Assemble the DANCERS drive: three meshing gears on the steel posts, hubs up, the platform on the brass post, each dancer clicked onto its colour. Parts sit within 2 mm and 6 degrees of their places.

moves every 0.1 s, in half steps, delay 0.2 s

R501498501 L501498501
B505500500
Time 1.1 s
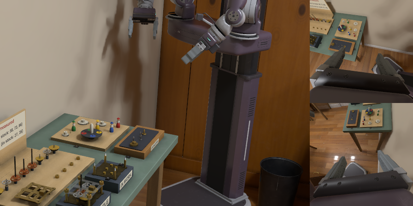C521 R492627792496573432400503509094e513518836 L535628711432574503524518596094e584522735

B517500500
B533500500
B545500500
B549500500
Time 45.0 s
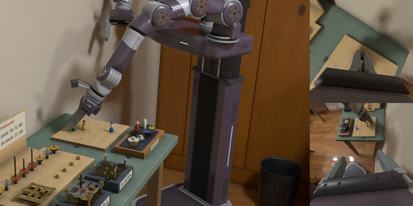C521 R469627772496573432400503509094e489518817 L434687684443582498496500600011e506586708

L509452502
L528432501500496500500
L551426500500494500500
L575436500500494500500
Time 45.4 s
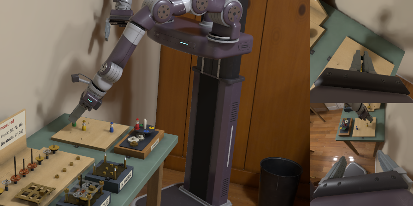C521 R469627772496573432400503509094e489518817 L436681684442582498496500600011e506582708

L592456499500492500500
L600474498500490500500
L602486500501490499500
L603496498501492499500
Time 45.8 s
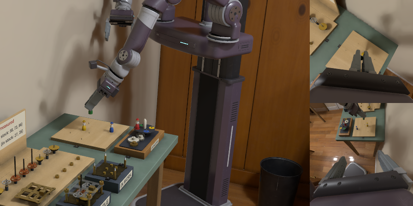C521 R469627772496573432400503509094e489518817 L452669683442581494489500599011e515565709

L603502498501490499500
L603510498499490499500e550488491
L600514498499490499500
L593518497500490500500
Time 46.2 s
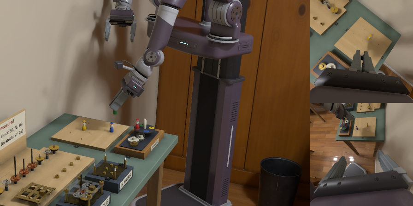C521 R469627772496573432400503509094e489518817 L474668683443581490482500598011e528559709

L584520499500492500500
L562520499500494500500
L541520499
L520512502
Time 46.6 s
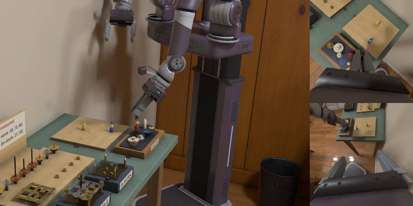C521 R469627772496573432400503509094e489518817 L493672682444581486476500597011e538559707

hold
L501498501
hold
hold
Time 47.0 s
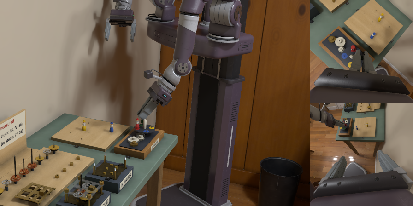C521 R469627772496573432400503509094e489518817 L497675682444582486475500597011e541561705

L500498500
L500500500
L500504500
L501508501
L501508501
L501508501
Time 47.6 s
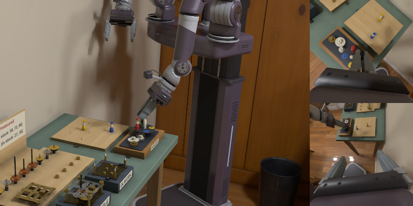C521 R469627772496573432400503509094e489518817 L497675682444582486475500597011e540561705

L501510501
L501510501
L501512501
L500498500
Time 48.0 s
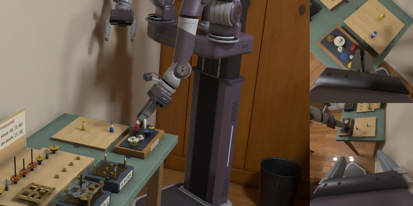C521 R469627772496573432400503509094e489518817 L497677682444581486476500597011e540563704

hold
L500500500
hold
hold
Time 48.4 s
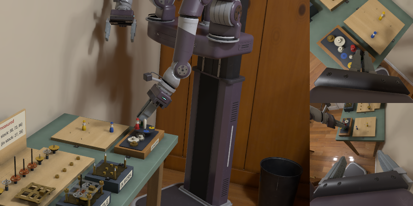C521 R469627772496573432400503509094e489518817 L497677682444582486475500597011e540563704

hold
L501500501500500500510
L501500501500500500506
hold
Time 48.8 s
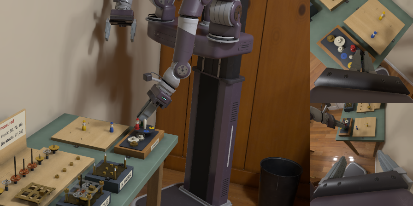C521 R469627772496573432400503509094e489518817 L497677682444582486475500597011e540563705

hold
L501488501
L501466501
L495448503500502500504
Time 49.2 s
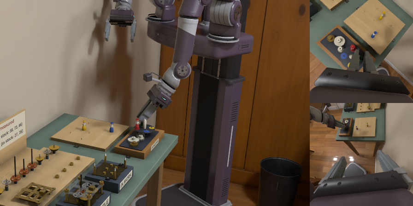C521 R469627772496573432400503509094e489518817 L497677682444582486475500597017e540563705

L479442506501508499500
L456454507501516499512
L431492511500524500500
L414526512499530499503
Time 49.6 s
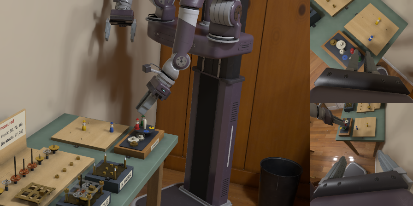C521 R469627772496573432400503509094e489518817 L495668683444582487478500598021e540555707

L411544512500532497500
L423546512501528499500
L444540512501522501500
L466528508499514501500
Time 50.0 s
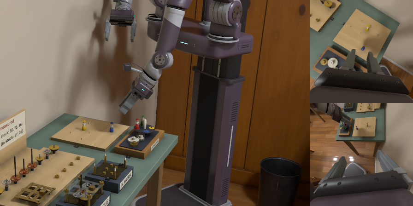C521 R469627772496573432400503509094e489518817 L477671685444583499498500600036e529560705

L485512505499506501500
hold
hold
hold
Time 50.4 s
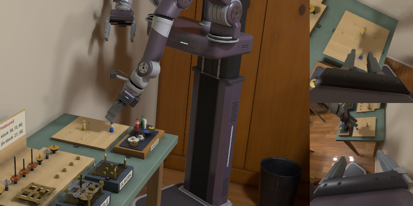C521 R469627772496573432400503509094e489518817 L469678686444583505510500600036e523567703

L501514499500500500494
L501530501
L503534503
L503530503
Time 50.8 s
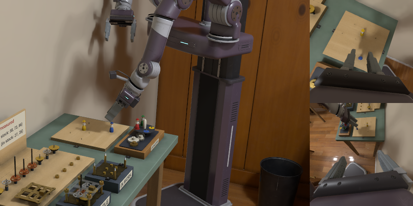C521 R469627772496573432400503509094e489518817 L469679686444583505510500600030e523568703

L501522501
L501514501
L501506501
hold
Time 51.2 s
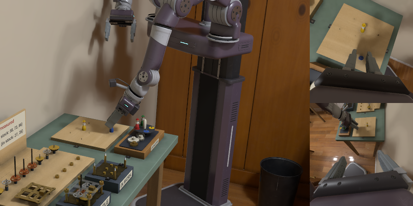C521 R469627772496573432400503509094e489518817 L469686687444583506510500600030e522575702

hold
L501498501500500500476
hold
L503500500
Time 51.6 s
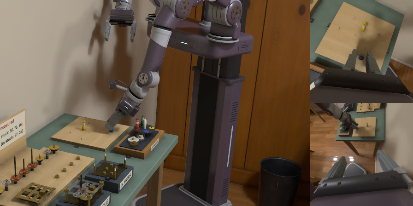C521 R469627772496573432400503509094e489518817 L469687687444583505510500600030e522576702

hold
hold
hold
L511476496500496500500
L523452489500492500500
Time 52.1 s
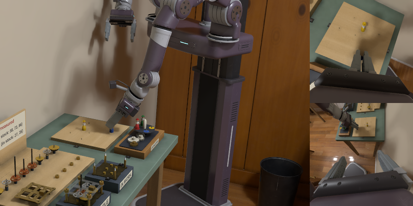C521 R469627772496573432400503509094e489518817 L469687686444583506510500600011e522576702

L541432481500488500500
L556424473500484500500
L569424465500480500500
L576432460501476499500
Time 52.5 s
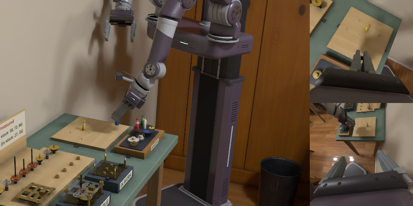C521 R469627772496573432400503509094e489518817 L475676683444583501502500600011e526567702

L581448457501474499500
L584470457500474500500
L570512463500478500500
L548550476501486499500
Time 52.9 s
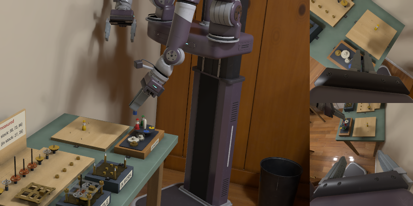C521 R469627772496573432400503509094e489518817 L492663674444583491484500599011e538553702

L526556486499492499500
L510544495
L503524500
hold
